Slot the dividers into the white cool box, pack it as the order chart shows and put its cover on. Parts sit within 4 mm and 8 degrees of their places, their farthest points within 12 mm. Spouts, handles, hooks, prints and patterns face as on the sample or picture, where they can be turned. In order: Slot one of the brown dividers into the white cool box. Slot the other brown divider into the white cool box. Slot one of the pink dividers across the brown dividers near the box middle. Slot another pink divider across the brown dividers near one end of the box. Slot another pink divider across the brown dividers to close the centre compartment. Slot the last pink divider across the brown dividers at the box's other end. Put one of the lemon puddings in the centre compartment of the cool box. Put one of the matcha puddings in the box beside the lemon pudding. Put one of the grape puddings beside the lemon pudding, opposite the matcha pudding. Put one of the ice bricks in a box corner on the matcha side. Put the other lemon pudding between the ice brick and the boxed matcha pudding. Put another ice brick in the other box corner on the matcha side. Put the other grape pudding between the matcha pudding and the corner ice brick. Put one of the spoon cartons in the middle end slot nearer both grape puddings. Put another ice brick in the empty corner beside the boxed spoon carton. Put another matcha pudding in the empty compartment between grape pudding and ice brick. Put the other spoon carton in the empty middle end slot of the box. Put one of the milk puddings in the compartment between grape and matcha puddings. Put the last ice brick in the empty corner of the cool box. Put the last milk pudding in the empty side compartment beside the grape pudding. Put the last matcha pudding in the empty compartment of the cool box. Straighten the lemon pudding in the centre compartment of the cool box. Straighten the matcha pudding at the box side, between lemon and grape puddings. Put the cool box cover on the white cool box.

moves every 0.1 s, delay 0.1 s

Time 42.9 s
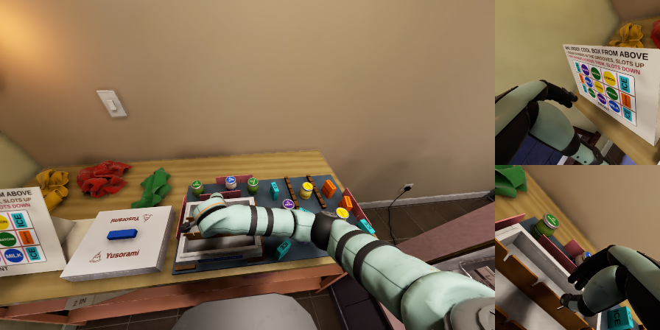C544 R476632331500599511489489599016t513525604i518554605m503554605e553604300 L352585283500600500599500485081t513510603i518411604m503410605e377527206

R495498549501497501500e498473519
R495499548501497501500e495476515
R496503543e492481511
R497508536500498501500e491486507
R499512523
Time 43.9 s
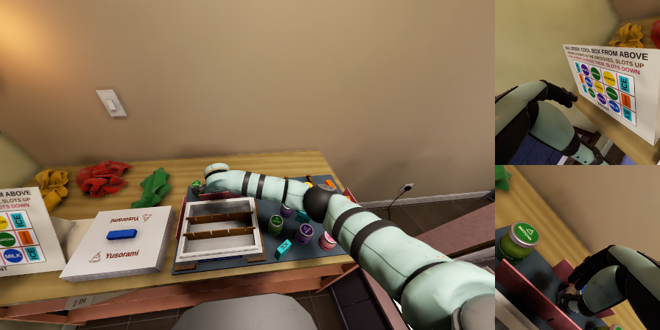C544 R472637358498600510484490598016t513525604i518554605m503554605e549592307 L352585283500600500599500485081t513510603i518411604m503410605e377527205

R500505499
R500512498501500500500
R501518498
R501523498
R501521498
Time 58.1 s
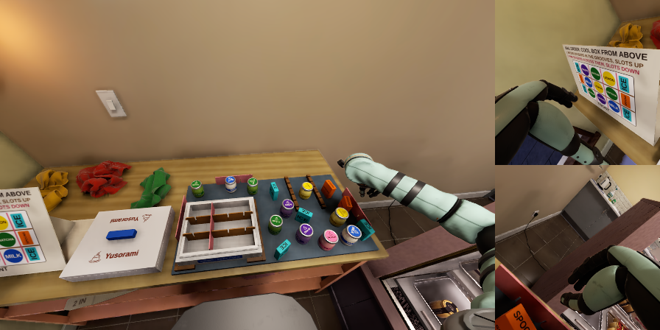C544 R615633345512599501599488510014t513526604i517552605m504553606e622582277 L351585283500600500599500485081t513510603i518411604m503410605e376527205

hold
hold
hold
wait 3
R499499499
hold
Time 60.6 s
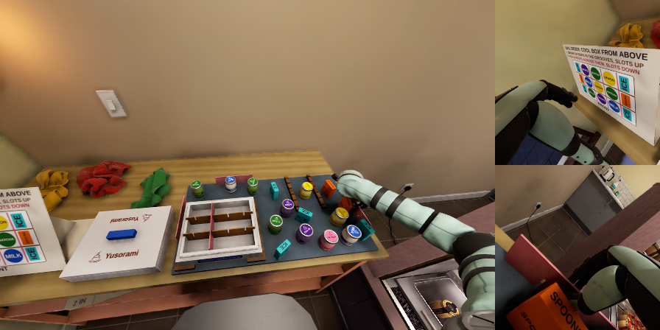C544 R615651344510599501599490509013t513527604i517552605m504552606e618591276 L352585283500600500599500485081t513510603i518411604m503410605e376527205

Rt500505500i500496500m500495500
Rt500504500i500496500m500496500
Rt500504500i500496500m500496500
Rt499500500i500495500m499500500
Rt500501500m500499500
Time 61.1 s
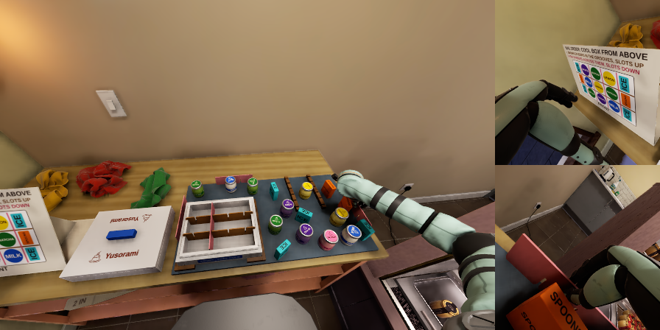C544 R615651344510599501599490509001t513532605i517546605m504545605e618591276 L352585283500600500599500485081t513510603i518411604m503410605e376527205

Rt502516493i500492496m500495497
Rt504531484i499483491m501490495
R501498499t506539474i498477485m501487492
R501491499t505536476
R500482499499500500500m500486492
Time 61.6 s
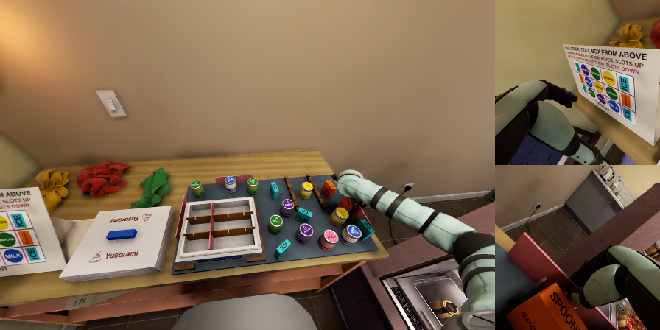C544 R615651344510599501599490509000t513535604i517544605m504544605e618591276 L352585283500600500599500485081t513510603i518411604m503410605e376527205

R500471499t506535477
R499461499499499500500
R491456498498495500500
R481456497498490500500
R468466495499483499500
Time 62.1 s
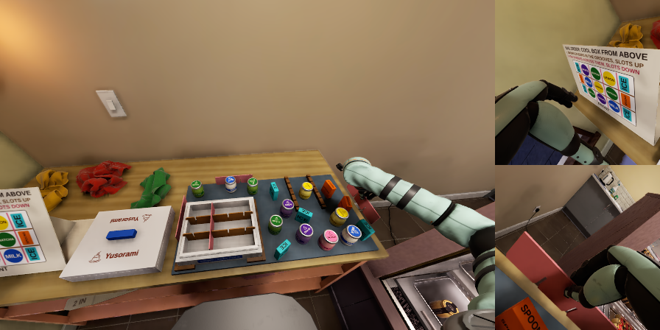C544 R613635344510599499599490513000t514535604i518544605m505544605e622584277 L351585283500600500599500485081t513510603i518411604m503410605e376527205

R457478492499476499500
R451488491499472500500
R448496491499471501500
R448499491500471501500
R448499491500471501500
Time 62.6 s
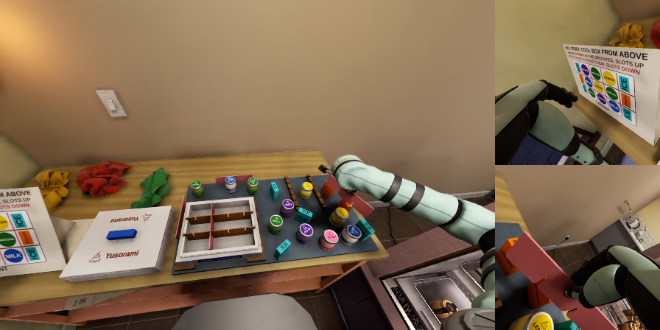C544 R590624340511599503583489554000t514535604i518544605m505544605e623581277 L352585283500600500599500485081t513510603i518411604m503410605e376527206

R448500491500470501500
R448500491500470501500
R448499491500470501500
R448499491500470501500
R447499491500470501500
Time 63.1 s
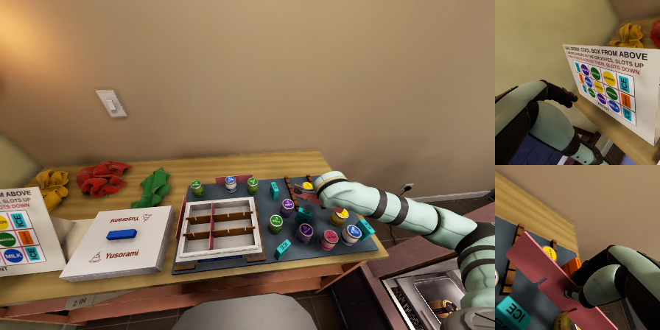C544 R562624336508599508542489590000t514535604i518544605m505544605e617588281 L352585283500600500599500485081t513510603i518411604m503410605e376527206

R447499491500470501500
R448499491500470501500
R448499491500470501500
R448499492500470501500e480502518
R448499492500470501500e479500519
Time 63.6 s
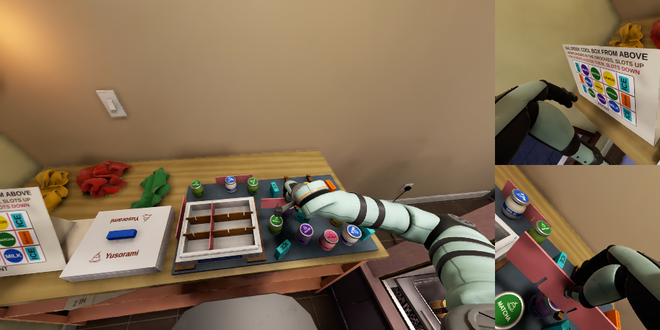C544 R533624332503599511488490599000t514535604i518544605m505544605e608593288 L352585283500600500599500485081t513510603i518411604m503410605e377527206

R448498491500470501500
R448498491500470501500
R448499492500470501500
R448499492500470501500
R448498491500470501500
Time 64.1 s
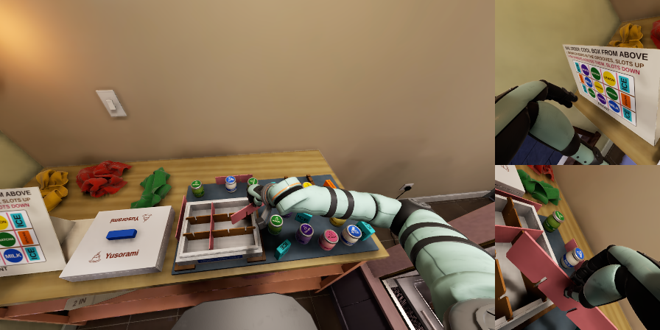C544 R505624327497599510437490577000t514535604i518544605m505544605e595593298 L352585283500600500599500485081t513510603i518411604m503410605e377527205

R448498491500470501500
R448499492500470501500
R449499492500470501500
R449498492500470501500
R449499492500471501500
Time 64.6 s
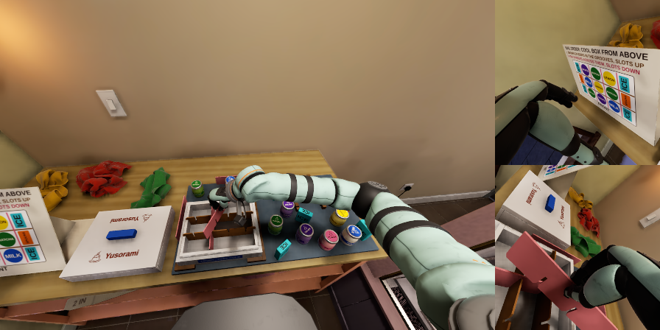C544 R476624323493600507405491531000t514535604i518544605m505544605e575589308 L352585283500600500599500485081t513510603i518411604m503410605e377527205

R454504493500475502500
R463510493501479502500
R479513496503487501500m499485491
R494514498
R501509499
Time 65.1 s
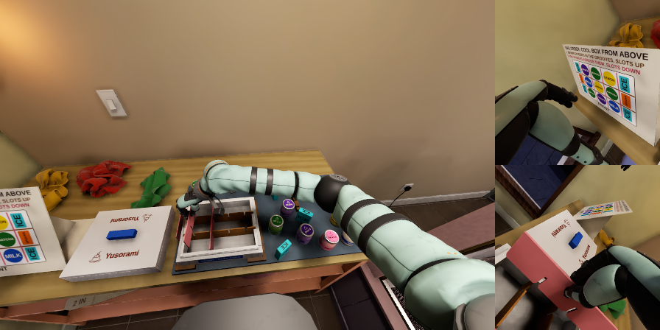C544 R455628319490599504401490490000t514535604i518544605m505544605e555587310 L352585283500600500599500485081t513510603i518411604m503410605e377527205

R501502499501500501500
R501499499
hold
hold
R501500498501499502500
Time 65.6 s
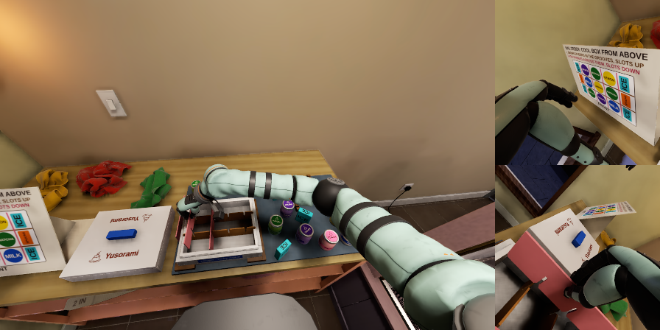C544 R454631319489599505401490489000t514535604i518544605m504544605e554589309 L352585283500600500599500485081t513510603i518411604m503410605e377527205

R501501498501497503500
R502502499501497502500
R502504499
R501504499500500501500
R501504499
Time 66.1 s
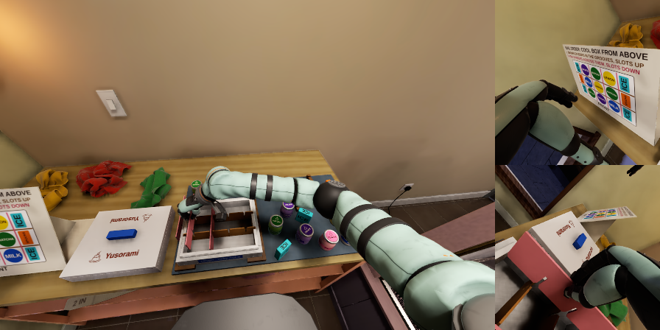C544 R455633319486599506402487486000t514535604i518544605m504544605e555591308 L352585283500600500599500485081t513510603i518411604m503410605e377527205

R501504499
R501504499
R501503498
R501501497
R501501498499500500500t506534478m500486492
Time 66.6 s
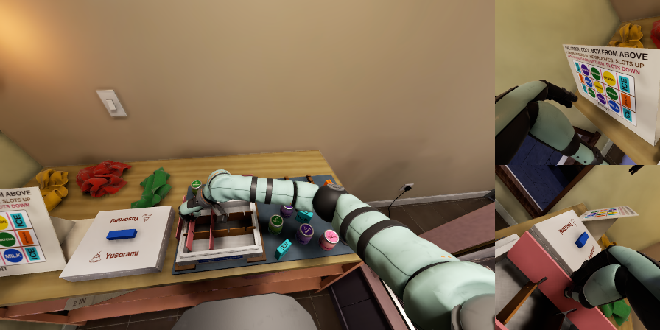C544 R454636319485599506402486486000t514535604i518544605m504544605e555593308 L352585283500600500599500485081t513510603i518411604m503410605e377527205

R501501500497500500500
R501502500496500500500
R501502501496500499500
R501503501
R501504500499500500500
